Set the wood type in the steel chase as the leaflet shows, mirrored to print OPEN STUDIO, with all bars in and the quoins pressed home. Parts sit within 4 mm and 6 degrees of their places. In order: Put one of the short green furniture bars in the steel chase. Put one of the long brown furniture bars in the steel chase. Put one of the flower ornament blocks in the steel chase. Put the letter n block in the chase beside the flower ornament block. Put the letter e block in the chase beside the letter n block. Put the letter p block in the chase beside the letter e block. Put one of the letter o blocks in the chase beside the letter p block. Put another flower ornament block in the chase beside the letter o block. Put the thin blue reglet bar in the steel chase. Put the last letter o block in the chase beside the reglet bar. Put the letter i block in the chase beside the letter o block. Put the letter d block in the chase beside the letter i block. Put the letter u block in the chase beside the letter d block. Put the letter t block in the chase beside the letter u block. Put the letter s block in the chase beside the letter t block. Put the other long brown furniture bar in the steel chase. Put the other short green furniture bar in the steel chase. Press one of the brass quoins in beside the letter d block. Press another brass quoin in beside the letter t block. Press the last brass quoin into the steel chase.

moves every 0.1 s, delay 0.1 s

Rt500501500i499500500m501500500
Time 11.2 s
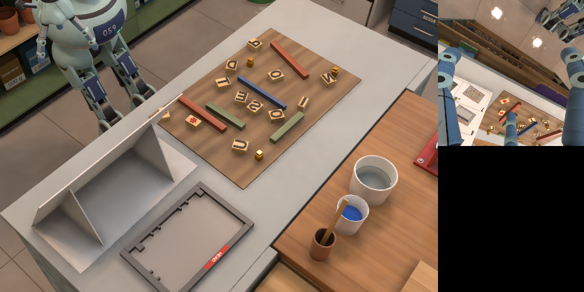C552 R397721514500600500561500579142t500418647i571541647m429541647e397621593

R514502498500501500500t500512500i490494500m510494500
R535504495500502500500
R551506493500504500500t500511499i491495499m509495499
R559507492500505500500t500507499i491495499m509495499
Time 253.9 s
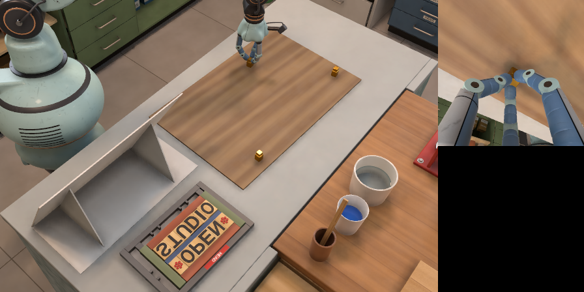C552 R528768557500600500444500417007t500493646i512506649m488506649e450668550

hold
hold
R501479493500496500500
R501461485499490501500
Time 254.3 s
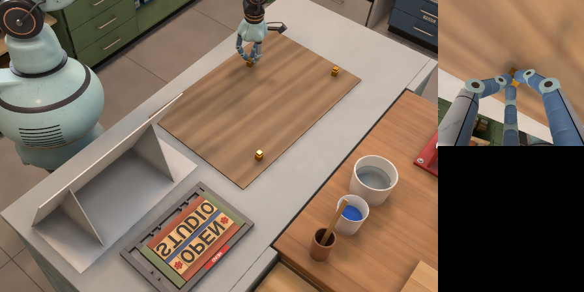C552 R528768557500600500445500416007t500494645i512507648m488506648e450668551

R502467472499476501500
R503485461498464501500
R504495457497463501500
R503499463498469501500
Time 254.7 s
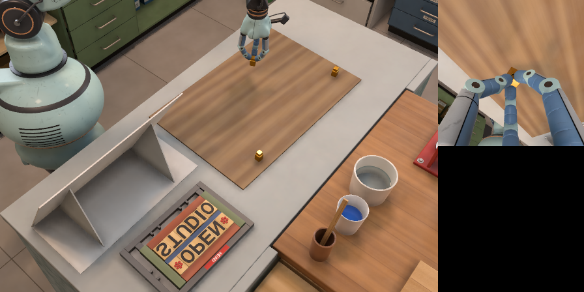C552 R529756543500600497482497402007t500494645i512507648m487506648e448663545

R501500478499482501500
hold
R500500500499499500500
hold
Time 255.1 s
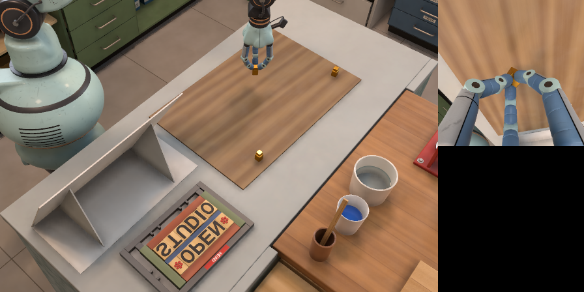C552 R530756535500600496504496400007t500494645i512507648m487506648e449663540

B500500499
B500500494
B500500484
B500500472
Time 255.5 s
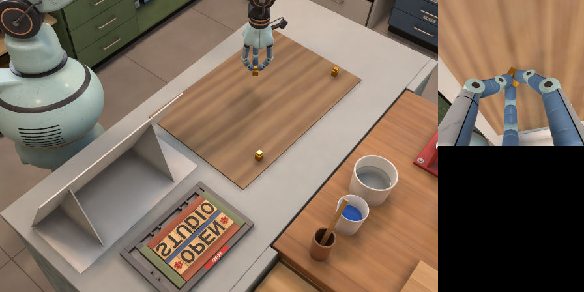C552 R530756533500600495503495400007t500494645i512507648m487506648e449663540

B500500461
B500500451
B500500443
B500500436
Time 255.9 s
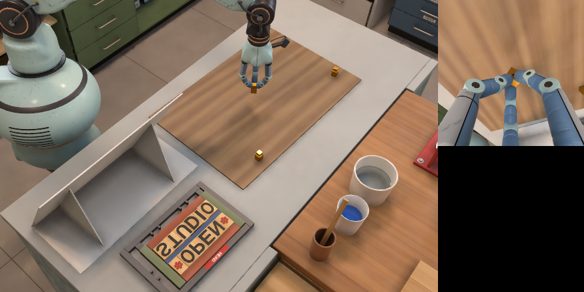C552 R528756512499600496490496401007t500494645i512507648m487506648e448663531

B501500429
B501500425
B500500424
B500500422
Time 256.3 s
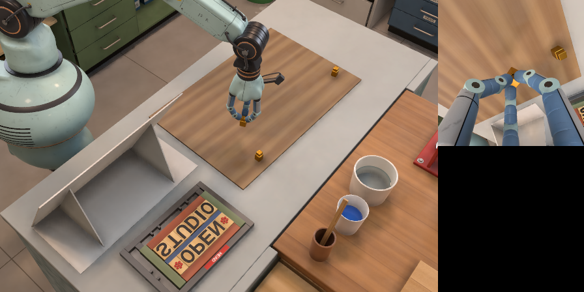C552 R518756478498600496469496405007t500494645i512507648m487506648e445663514

B500500424
B501501428
B501501432
B500500439
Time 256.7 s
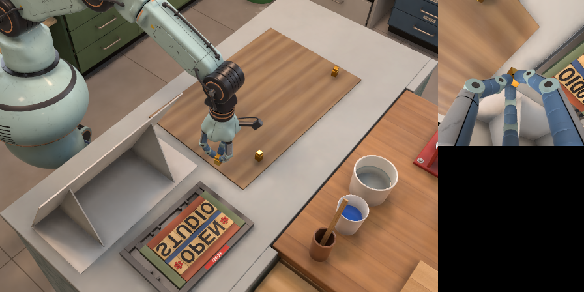C552 R500756445497600497448496415007t500494645i512507648m487506648e437663496

B500499448
B500500456
B500500467
B500500478
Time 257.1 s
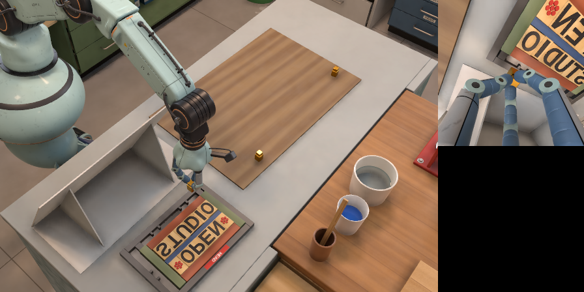C552 R485756426497600497436496423007t500494645i512507648m487506648e429663485

B500500489
hold
hold
hold
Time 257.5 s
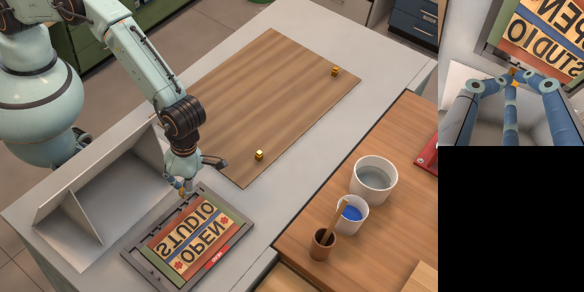C552 R481756423497600497433496425007t500494645i512507648m487506648e426663483

hold
R499513498498499500500
R498523497496498500500
R499517498
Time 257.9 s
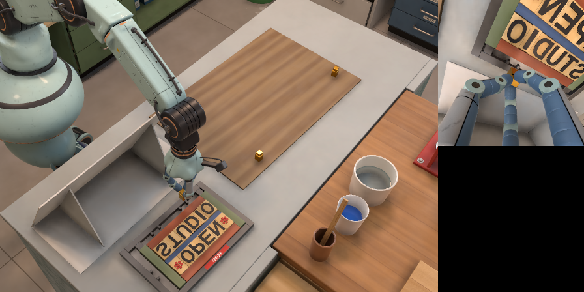C552 R481760422497600495434494425007t500494645i512507648m487506648e427663483

R500505500
R500500501499500500500
hold
R500500500
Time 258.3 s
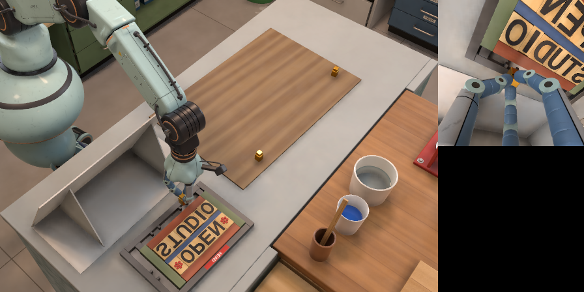C552 R481763422497600493435492425007t500494645i512507648m487506648e428664483

hold
hold
R501504499501501501500
R502509499501503502500
R502508498
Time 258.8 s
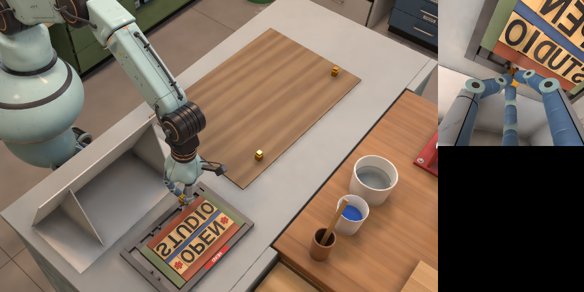C552 R481763422496600493434492425007t500494645i512507648m487506648e428665483

R503503497
hold
R501501500
R500503500
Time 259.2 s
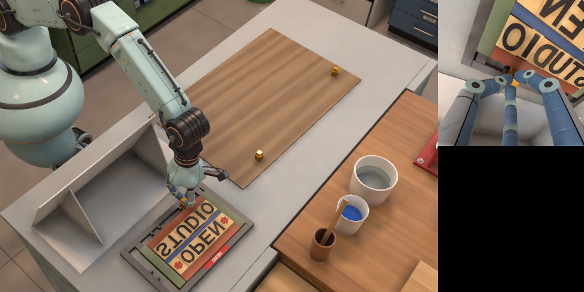C552 R482766421495600494433492426007t500494645i512507648m487506648e429669481

R500505500
R500506500
R500507500
hold
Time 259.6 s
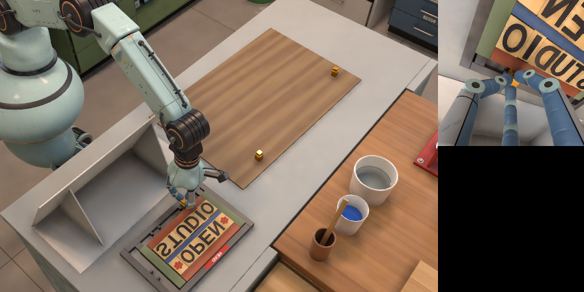C552 R482768421495600494433492426007t500494645i512507648m487506648e429669481

hold
hold
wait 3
R500501501
hold
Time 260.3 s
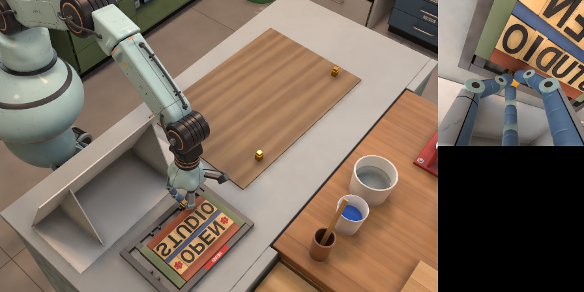C552 R482769421495600494433492426007t500494645i512507648m487506648e430670481

hold
hold
R501504500
R501508500
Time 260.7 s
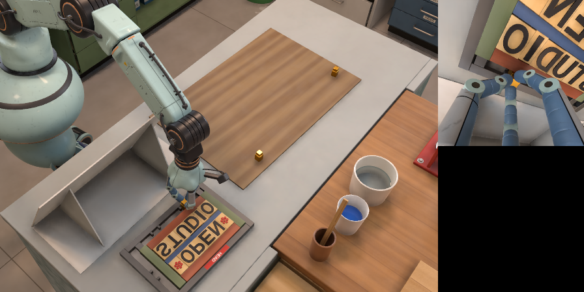C552 R482769421495600493433492426007t500494645i512507648m487507648e430670481

R500510500
R500511500t500498501i497497497m505499497
R500512500t500496503i496496496m507498496
Rt500495504i494495495m509497496
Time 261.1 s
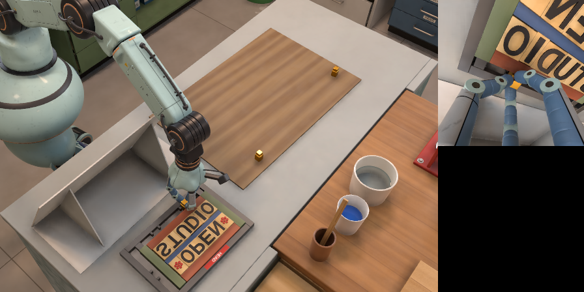C552 R482770421495600493433491426007t500494645i512507647m487507647e430671481

R500510500i492494495m512497495
Rt500500501i490493496m515497495
Rt500505498i489494498m515499497
hold
hold
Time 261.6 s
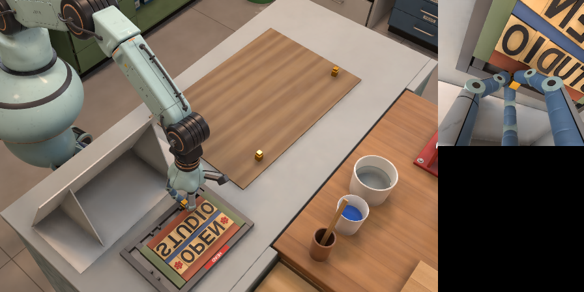C552 R482770421495600493433491426009t500490649i513506646m487505647e430671481

R500507501
R500504501t500502497i497499499m504501498
R501502500t500503495i495499497m505501496
R501501500t500504495i493499496
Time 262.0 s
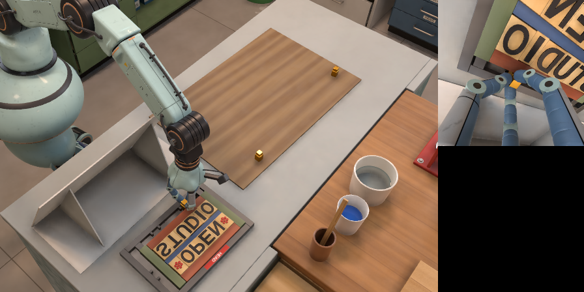C552 R482770421495600493433491426007t500493647i513506648m488506648e430670481

R500499500t500504496i491498495m509501495
R500497500t500503498i489496494m512499494
Rt500502501i487495494m515498494
hold
hold
